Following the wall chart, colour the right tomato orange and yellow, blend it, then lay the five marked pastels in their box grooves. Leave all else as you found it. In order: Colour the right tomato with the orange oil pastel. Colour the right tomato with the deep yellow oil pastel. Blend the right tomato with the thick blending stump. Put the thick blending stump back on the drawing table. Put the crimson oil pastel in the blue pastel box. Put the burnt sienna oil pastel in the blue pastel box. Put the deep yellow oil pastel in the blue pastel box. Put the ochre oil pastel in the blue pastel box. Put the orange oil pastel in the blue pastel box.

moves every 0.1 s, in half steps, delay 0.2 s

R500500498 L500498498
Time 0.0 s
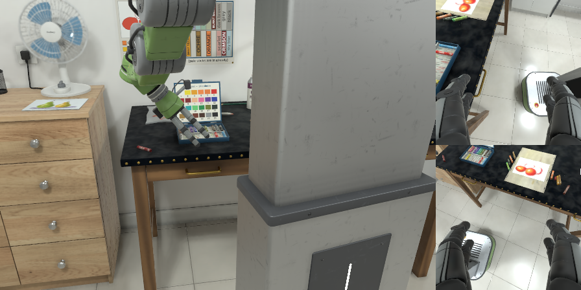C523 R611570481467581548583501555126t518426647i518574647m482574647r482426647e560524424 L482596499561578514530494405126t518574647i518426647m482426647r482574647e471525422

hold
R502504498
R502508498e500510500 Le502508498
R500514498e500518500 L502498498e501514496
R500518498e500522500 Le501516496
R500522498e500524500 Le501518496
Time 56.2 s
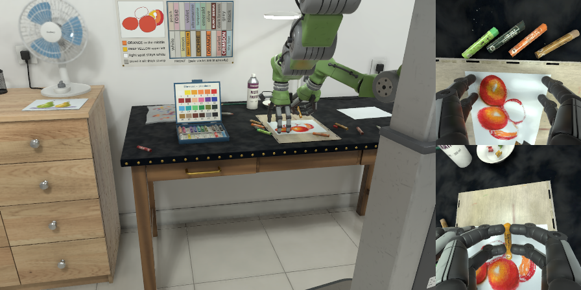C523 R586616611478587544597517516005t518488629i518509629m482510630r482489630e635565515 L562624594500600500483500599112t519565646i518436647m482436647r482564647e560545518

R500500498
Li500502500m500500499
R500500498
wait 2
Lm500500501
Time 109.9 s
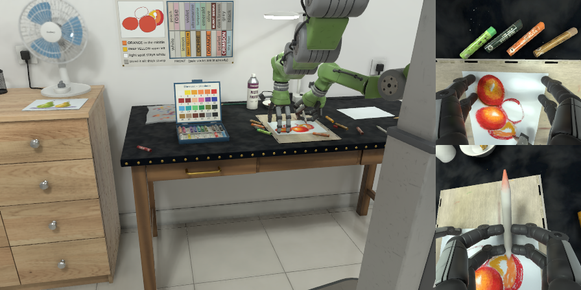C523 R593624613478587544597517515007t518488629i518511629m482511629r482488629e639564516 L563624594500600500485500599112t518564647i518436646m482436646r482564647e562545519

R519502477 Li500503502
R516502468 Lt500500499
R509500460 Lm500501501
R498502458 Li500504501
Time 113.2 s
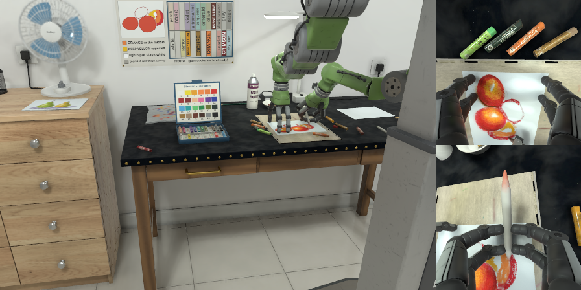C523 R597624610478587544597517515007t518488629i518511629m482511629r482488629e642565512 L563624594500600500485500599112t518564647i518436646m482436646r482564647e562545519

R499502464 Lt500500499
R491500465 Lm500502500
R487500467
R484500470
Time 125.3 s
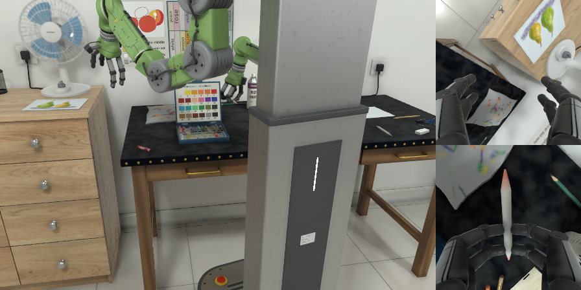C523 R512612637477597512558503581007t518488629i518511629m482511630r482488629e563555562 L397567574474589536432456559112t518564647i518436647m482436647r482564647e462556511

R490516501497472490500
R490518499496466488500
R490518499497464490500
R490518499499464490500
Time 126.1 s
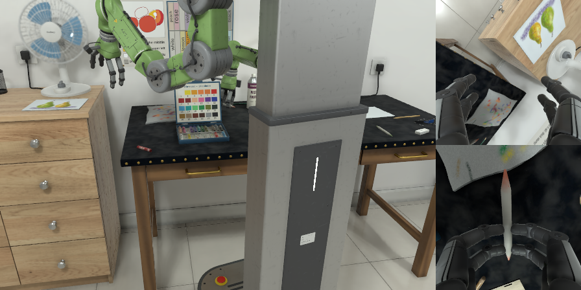C523 R508620638489599501518501598007t518488629i518511629m482511630r482488629e555550571 L397568574474590536432456559112t518564647i518436647m482436647r482564647e462556511

R494540499500484488500
R498538498501492490500
R500528498501496492500
R502512498
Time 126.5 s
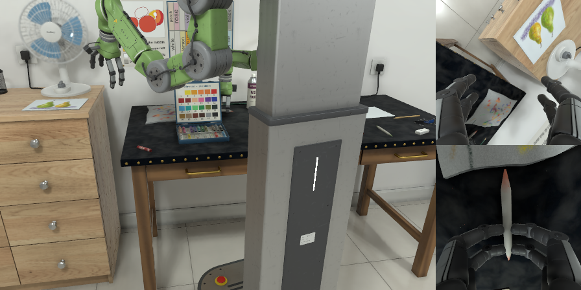C523 R506628638498600500505500600007t518488629i518511629m482511630r482488629e549548575 L396568574474590536432456559112t518564647i518436647m482436647r482564647e462556511

hold
hold
hold
Rt500505497i500491495m500489494r500511494
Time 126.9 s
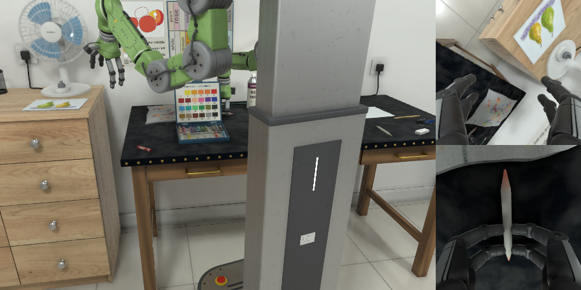C523 R506629638500600500504500600007t518488629i518511629m482511629r482488629e548547576 L397568574474590536432456559112t518564647i518436647m482436647r482564647e462556511

Rt500502499i500496498m500496498r500504498
Rt500499500i500501500m500500501r500500501
Rt500499500m500501500r500499500
Rt500498500i500502500m500502500r500499500
Rt500498500i500502500m500502500r500498500
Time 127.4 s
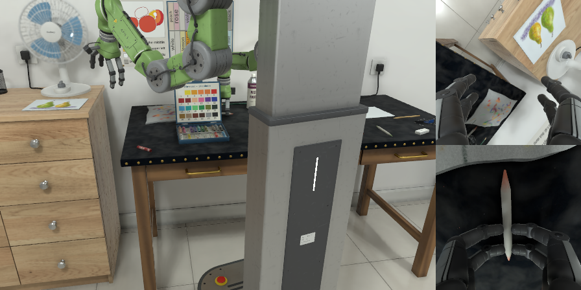C523 R506629638500600500504500600010t518486630i518512630m482512630r482487630e548547576 L396568574474590536432456559112t518564647i518436647m482436647r482564647e462556511

Rt500494501i500506500m500506500r500494500
Rt500494501i500508500m500508500r500493500
Rt500494502i500508501m500509501r500494501
Rt500495501i500504501m500504501r500497501
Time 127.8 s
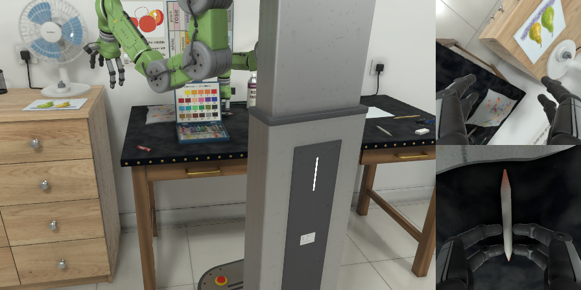C523 R506629638500600500504500600019t518482630i518517630m482517630r482482630e548547576 L397568574474590536432457559112t518564647i518436647m482436647r482564647e462556511

hold
hold
Rm500499500
hold
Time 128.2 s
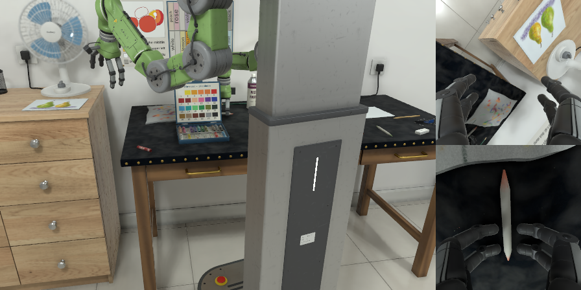C523 R506629638500600500504500600028t518477630i518521630m482521630r482480630e548547576 L397568574474590536432456559112t518564647i518436647m482436647r482564647e462556511

hold
R504468497t500502500i500498500m500498500r500502500
R509436495500504500500t500506499i500494498m500494498r500506498
R533422487501516506500t500509496i500490495m500490495r500510495
R561428473502526512500t500502500i500500501m500500501r500500501
R580446454503536518500i500503502
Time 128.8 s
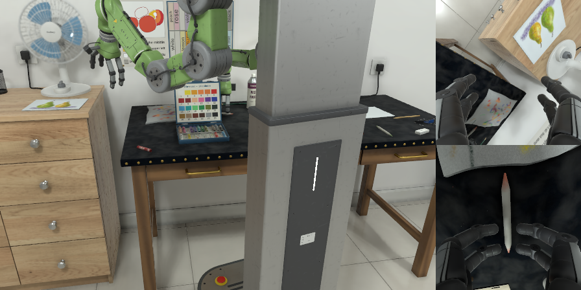C523 R507621637499600500507500600021t518481630i518518629m482517629r482483630e552548572 L396568574474590536432457559112t518564647i518436647m482436647r482564647e462556511

R584466440503540518500r500495503e577544414
R567480420502538514500
R545490405501534510500m500501500r500499500
R529496401501530506500
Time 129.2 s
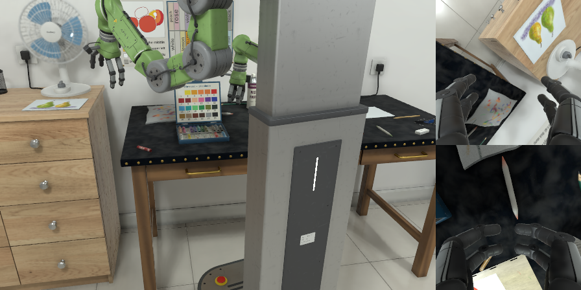C523 R523610627487599506533499594021t518481630i518518630m482518631r482482631e569557552 L397567574474590536432457559112t518564647i518436647m482436647r482564647e462556511

R519498408501526504500
R515500423501522504500
R514500440501516504500
R509498466500510502500
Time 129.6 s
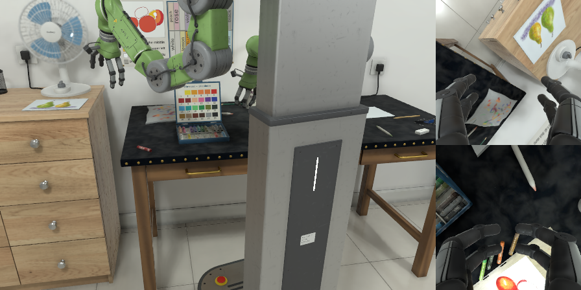C523 R528610607484598511552499585022t518481630i518519630m482519631r482481631e578560532 L396568574474590536432457559112t518564647i518436647m482436647r482564647e462556511

R504500487
R502500498498500500500
hold
hold
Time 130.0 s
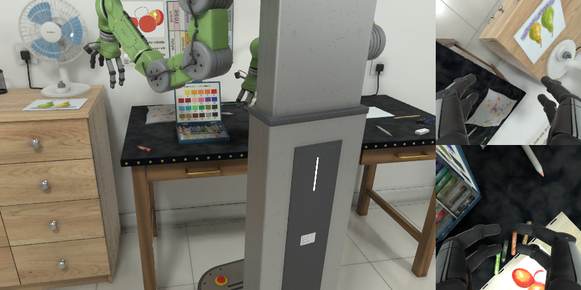C523 R530610600483598512557500582022t518481630i518519630m482519631r482481631e581560528 L397568574474590536432456559112t518564647i518436647m482436647r482564647e462556511

B499501500
B495506500
B488515500
B480526500
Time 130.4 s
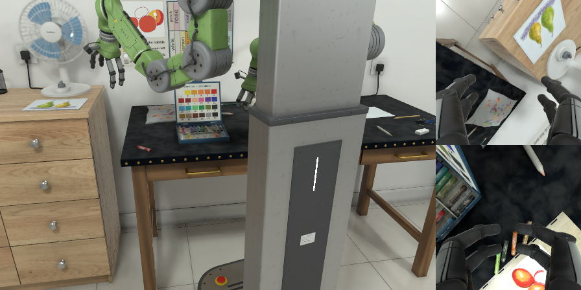C523 R530610600483598512557500582022t518481630i518519630m482519631r482481631e580560527 L397568574474590536432457559112t518564647i518436647m482436647r482564647e461556510

B472536501
B466543501
B464546500
R500498498 B463548500
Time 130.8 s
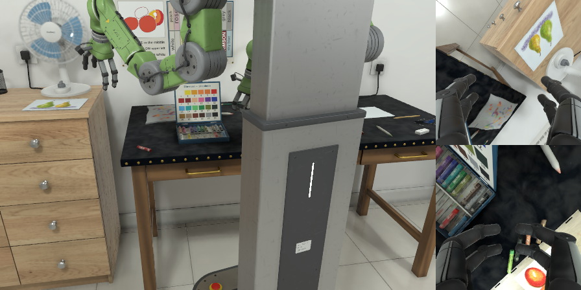C523 R522610587483598511557501582022t518481630i518519630m482519631r482481631e571560511 L389567560474590536432456559112t518564647i518436647m482436647r482564647e452556494

B464546500
B467541501
B473534501
B480526500
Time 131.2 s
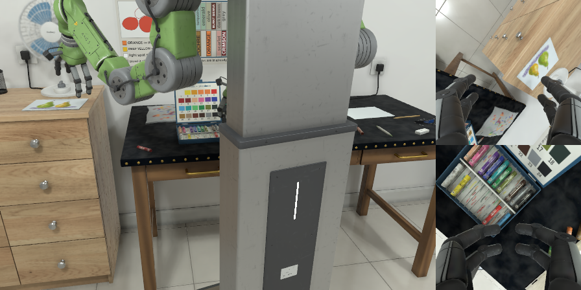C523 R508609564483598512557500582022t518481630i518519630m482519631r482481631e558560490 L375568537474589536432457559112t518564647i518436647m482436647r482564647e439556473

B489515500
hold
hold
hold
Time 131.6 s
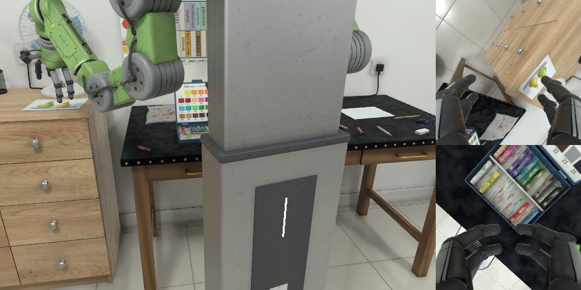C523 R501609553483598512557500582022t518481630i518519630m482519631r482481631e553560482 L368567526474589537431456558112t518564647i518436647m482436647r482564647e434556465

hold
hold
hold
hold
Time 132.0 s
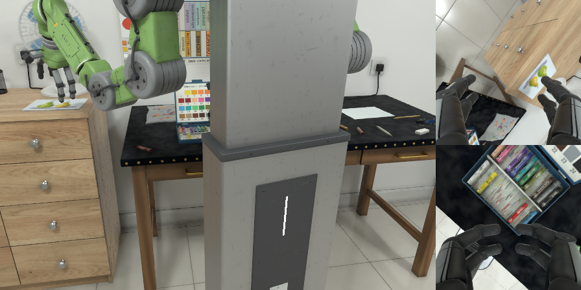C523 R502610555483598511557500582022t518481630i518519630m482519631r482481631e553560482 L369568528474590536432457559112t518564647i518436647m482436647r482564647e434556465

hold
hold
hold
R474500487502500502500
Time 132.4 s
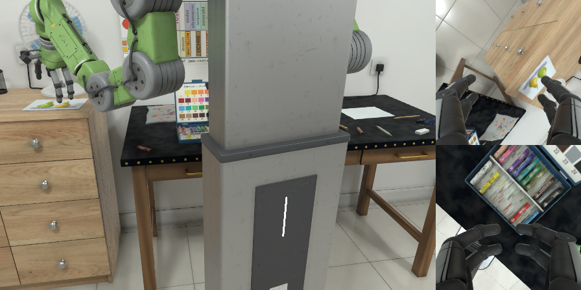C523 R502610554483598512557500582022t518481630i518519630m482519631r482481631e553560482 L369568527474590536432456558112t518564647i518436647m482436647r482564647e434556465

R446502475503500504500
R427504468503498506500
R416504463505498507500
R414504462505498507500
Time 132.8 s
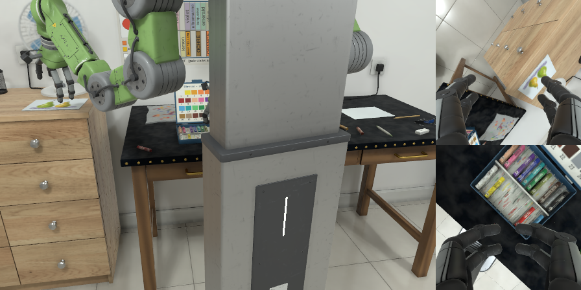C523 R494610551482597513557500582022t518481630i518519630m482519631r482481631e552560483 L369568527474590536432456559112t518564647i518436647m482436647r482564647e434556465

R414504464503498508500
R412504464503498508500
R412504462505498509500
R412504462505498509500
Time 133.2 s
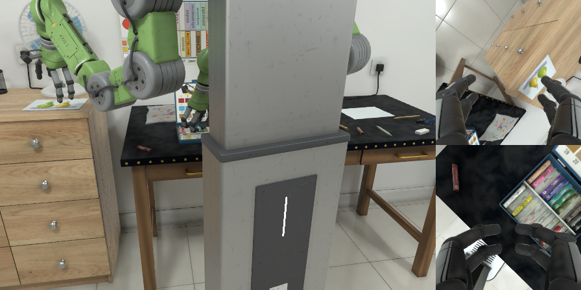C523 R474611544477596516555500583022t518481630i518519630m482519631r482481631e546560485 L369568527474590536432456559112t518564647i518436647m482436647r482564647e434556465

R414504464503498508500
R423504466503498508500
R431504469503500508500
R442502474503500508500
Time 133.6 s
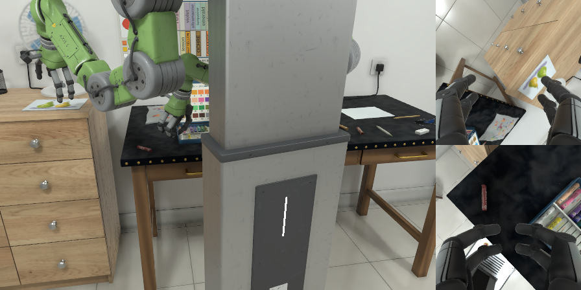C523 R455612536472594518554500584022t518481630i518519630m482519631r482481631e538560486 L369568527474590536432456559112t518564647i518436647m482436647r482564647e434556465

R455500480503498506500
R474500487
R493500495
hold
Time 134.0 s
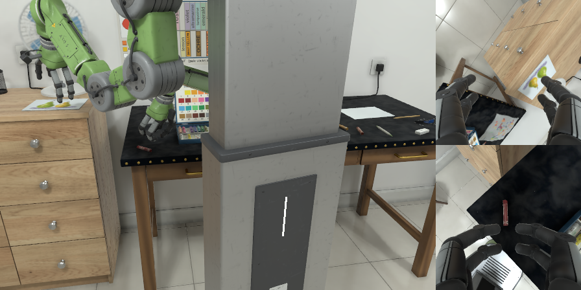C523 R443613531469593520554500584022t518481630i518519630m482519631r482481631e533560487 L369568527474590536432456559112t518564647i518436647m482436647r482564647e434556465

hold
hold
hold
R484510512505502507500
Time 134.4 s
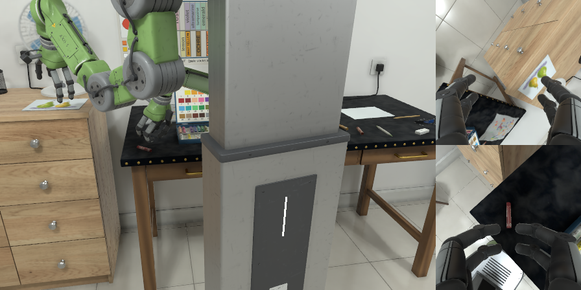C523 R442613531469593520554500584022t518481630i518519630m482519631r482481631e533560487 L369568527474590536432456559112t518564647i518436647m482436647r482564647e434556465

R467522523508502515500
R465530525510500517500
R471534522510500515500
R482536515
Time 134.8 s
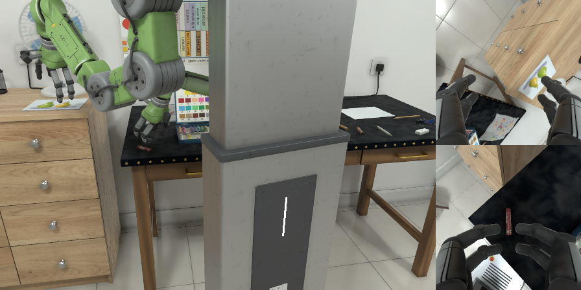C523 R437616534463590524554500584022t518481630i518519630m482519631r482481631e531562488 L369568527474590536432456559112t518564647i518436647m482436647r482564647e434556465

R495534505503500506500
R500528500
R502522498
R502510498
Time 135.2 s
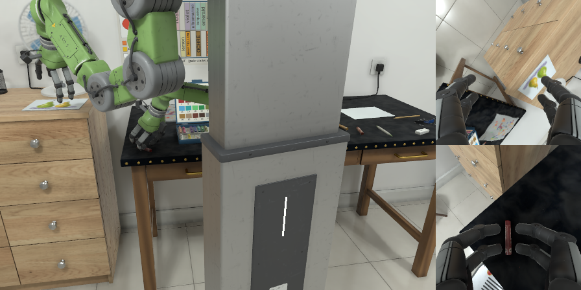C523 R433624537458587527555500584022t518481630i518519630m482519631r482481631e530564488 L369568527474590536432457559112t518564647i518436647m482436647r482564647e434556465

hold
R504502499
hold
Rt500503500i500497500m500498500r500502500
Rt500505500i500495500m500496500r500505500
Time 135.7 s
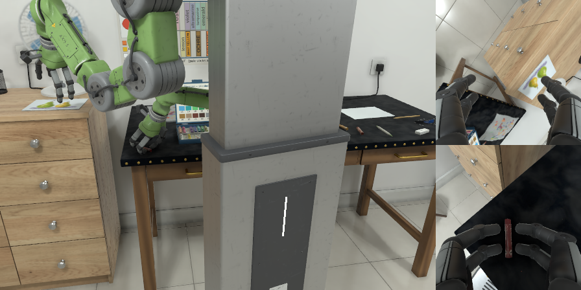C523 R433626537458586527554500584022t518481630i518519630m482519630r482481630e530564488 L369568527474590536432456559112t518564647i518436647m482436647r482564647e434556465

Rt500505500
Rt500504500i500495500m500496500r500504500
Rt500503500i500495500m500496501r500504501
Ri500495500m500496501r500504501
Rt500503500i500495500m500496501r500504501
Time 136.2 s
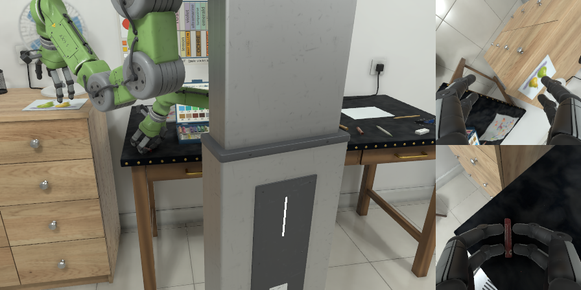C523 R433626537458586527554500584010t518487630i518513631m482514630r482486630e530565488 L369568527474590536432456559112t518564647i518436647m482436647r482564647e434556465

Rt500503500i500495500m500500501r500500501
R502502500t500504500i500495500m500501500r500499500
Rt500504500i500496500
Rt500504500
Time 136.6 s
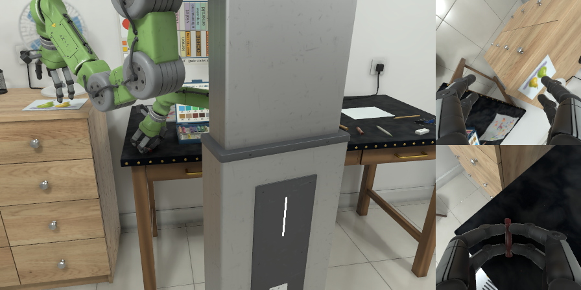C523 R433626537458586527554500584001t518490630i518507631m482512631r482488631e530564488 L369568527474590536432456559112t518564647i518436647m482436647r482564647e434556465

Rt500504500
Rt500500499i500497498m500498499r500503499
Rt500500498i500496497m500497499
Rt500501498i500495497m500496499r500504499
hold
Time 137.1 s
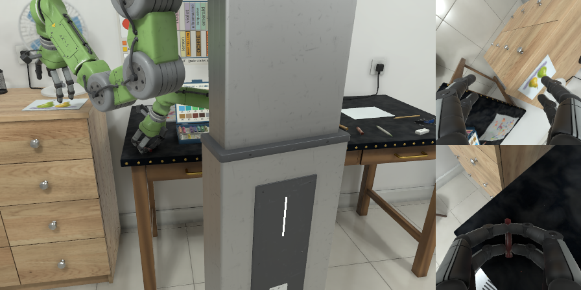C523 R433626537458586527554500584000t518493631i518506631m482512630r482488630e530564488 L369568527474590536432456559112t518564647i518436647m482436647r482564647e434556465

hold
R502466500
R508434501500502500500
R534426511500512500500e518492496
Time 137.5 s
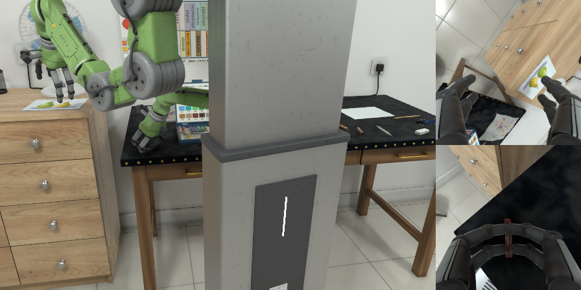C523 R434626537458587527554500584000t518492630i518505630m482512630r482489630e530564488 L369568527474590536432456559112t518564647i518436647m482436647r482564647e434556465

R564440525500522498500e533500491
R586462534500530498500
R598484539498534498500
R605496542497536496500
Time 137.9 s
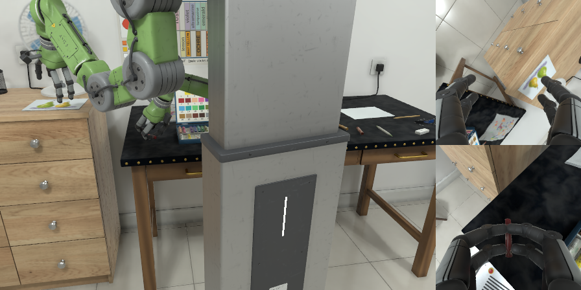C523 R443612541461587532563500577000t518492630i518505630m482512630r482489630e538563486 L369568527474590536432457559112t518564647i518436647m482436647r482564647e434556465

R603498542497536496500t500501499
R603498542500536498500i500497499
R603498542500538498500
R605498542498538498500
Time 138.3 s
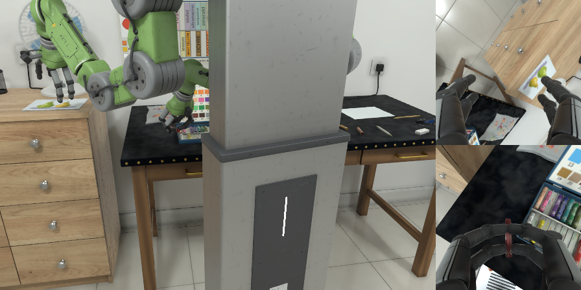C523 R465611550471588538581501559000t518492630i518505630m482512630r482489630e548564482 L369568527474590536432457559112t518564647i518436647m482436647r482564647e434556465

R603496542498536498500
R596498539499534496500i500498498
R588498536499532496500
R575498530500526498500
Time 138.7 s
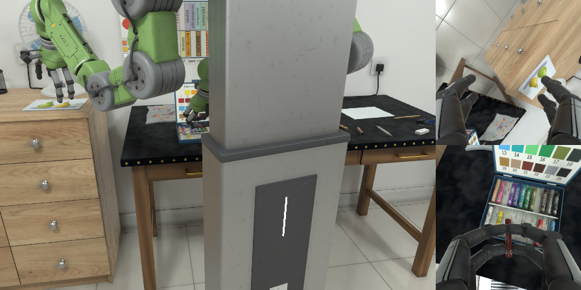C523 R487611559483589543594501535000t518492630i518504631m482512630r482489630e554563479 L369568527474590536432456559112t518564647i518436647m482436647r482564647e434556465

R560498524500522500500
R536498513
R515498504500504498500
hold
